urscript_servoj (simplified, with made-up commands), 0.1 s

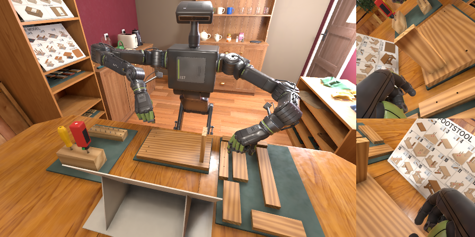R joints 110 51 -109 120 77 -47 57, 452 -102 952, -10 21 -97, 92 40 0, 6, tips 17 31 106, 18 61 107, 6 43 74, -10 40 66, -21 39 60. L joints 65 56 -56 80 108 -79 -62, 514 283 905, 5 -5 -100, -18 98 -6, 46, tips 15 -5 125, 15 -88 125, 6 -44 74, -10 -40 66, -22 -40 59. Torso joints 358. Base. Camera 1055 164 1397, -81 -20 -56, -24 97 0
right: servoj([1.9193, 0.8959, -1.9104, 2.0951, 1.3523, -0.8140, 0.9951])
right: rq_move(238)
right: set_thumb([0.017, 0.031, 0.106])
right: set_index([0.018, 0.061, 0.107])
right: set_middle([0.006, 0.043, 0.074])
right: set_ring([-0.010, 0.040, 0.066])
right: set_little([-0.021, 0.039, 0.060])
left: servoj([1.1425, 0.9739, -0.9718, 1.4010, 1.8846, -1.3738, -1.0804])
left: rq_move(133)
left: set_thumb([0.015, -0.005, 0.125])
left: set_index([0.015, -0.088, 0.125])
left: set_middle([0.006, -0.044, 0.074])
left: set_ring([-0.010, -0.040, 0.066])
left: set_little([-0.022, -0.040, 0.059])
set_torso([0.358])
set_base([0.000, 0.000, 0.0000])

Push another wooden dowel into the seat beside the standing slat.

right: servoj([1.9349, 0.9611, -1.9522, 2.1847, 1.1927, -0.9133, 1.1805])
right: rq_move(241)
right: set_thumb([0.017, 0.032, 0.106])
right: set_index([0.018, 0.061, 0.108])
right: set_ring([-0.011, 0.040, 0.066])
right: set_little([-0.021, 0.039, 0.059])
left: servoj([1.1207, 0.9204, -0.9792, 1.2949, 1.8422, -1.3805, -1.3020])
left: set_index([0.015, -0.088, 0.126])
left: set_little([-0.021, -0.039, 0.059])
set_base([0.000, 0.000, -0.0002])
